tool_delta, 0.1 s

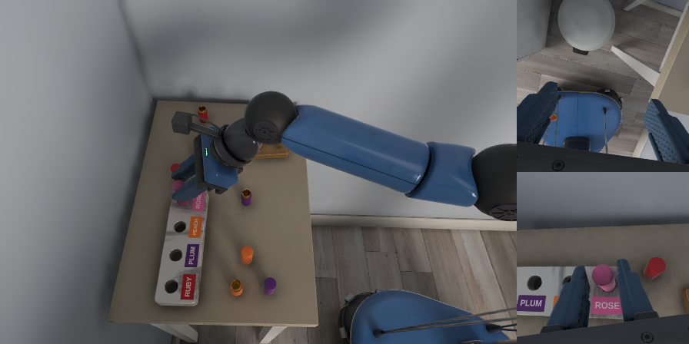R -114 523 281, -66 74 -10, -15 0 99, 32. L 88 482 -70, -8 99 7, -8 -7 99, 94. Camera 612, 4 86 51, 100 -5 0

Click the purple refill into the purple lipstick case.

R517506471498500502500 L500500500
